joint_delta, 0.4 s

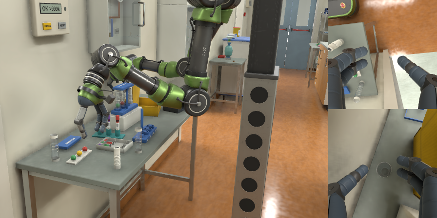R joints 7 20 75 -6 -45 140, 703 -375 140, 22 -53 -82, -93 -38 0, 47, tips 0 -33 146, 12 32 147, -12 32 147. L joints 37 -2 125 -25 -91 -147, 364 490 222, 0 0 -100, 21 98 0, 50, tips 0 35 146, 12 -33 146, -12 -33 146. Torso joints 704. Base. Camera -166 1354 593, 31 -91 -28, -94 -33 3

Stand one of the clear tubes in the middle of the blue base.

R499503437492559511484t500509500i500491500m500491500 L500500500500500500499t500500499i500499500m500499500 B500500500
